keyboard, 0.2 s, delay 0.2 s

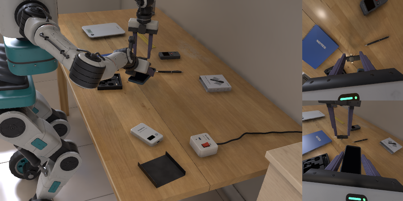R 17 729 1321, 31 61 73, 92 0 -39, 71. L 6 724 1469, 0 100 0, 99 0 -14, 55. Base. Camera 817, 4 55 83, 100 -7 0

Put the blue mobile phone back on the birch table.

R> d28 f1 s15 e12 x8 L> x10
